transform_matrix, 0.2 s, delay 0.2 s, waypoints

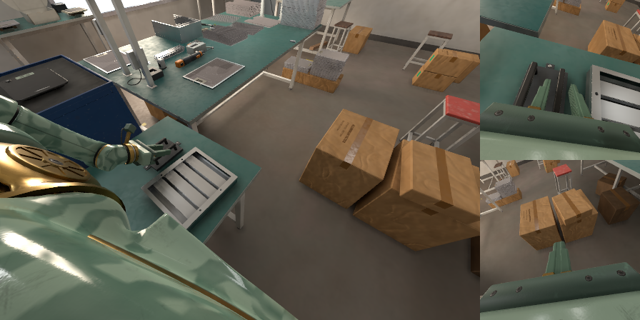R 526 -337 229, 81 -13 -58, -16 -99 0, 0. L 345 557 54, 80 -1 -60, -1 -100 1, 35. Base. Head 35 52. Camera 144 44 574, 50 35 -79, 57 -82 0
right matrix: 0.570 -0.156 0.807 0.526 -0.091 -0.988 -0.127 -0.337 0.817 -0.001 -0.577 0.229; gripper: 0.000
left matrix: 0.597 -0.006 0.802 0.345 0.004 -1.000 -0.010 0.557 0.802 0.009 -0.597 0.054; gripper: 0.035
base: 0.000 0.000 0.000
head: 0.610 0.907

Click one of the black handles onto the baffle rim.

right matrix: 0.569 -0.157 0.807 0.526 -0.091 -0.988 -0.127 -0.337 0.817 -0.001 -0.577 0.228
left matrix: 0.601 -0.005 0.799 0.345 0.003 -1.000 -0.008 0.557 0.799 0.007 -0.601 0.042; gripper: 0.036
base: 0.000 0.000 -0.001
